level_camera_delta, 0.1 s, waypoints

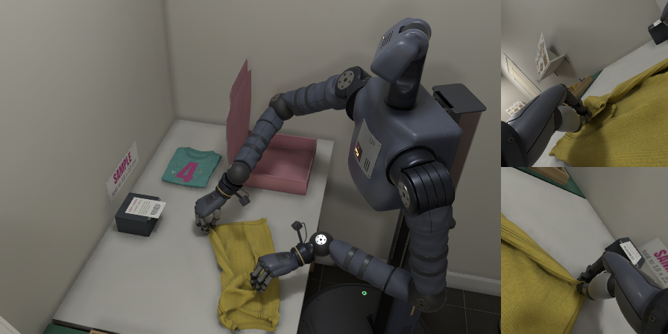R -138 1245 1203, -5 100 -2, -92 -6 -39, 0, tips 16 39 125, 21 51 126, 6 50 126, -13 47 122, -28 49 109. L 15 1220 965, -53 82 -21, 77 57 30, 0, tips 13 -42 124, 21 -48 125, 6 -49 125, -13 -47 121, -27 -49 110. Base. Camera 1264, 0 63 77, 100 0 0

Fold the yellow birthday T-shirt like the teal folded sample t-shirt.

R501494500500500500500t505542476i497475487m499487493r500500500l500501500 L500500500500500500501t508459475i497523488m498512494l500500500 B500500500
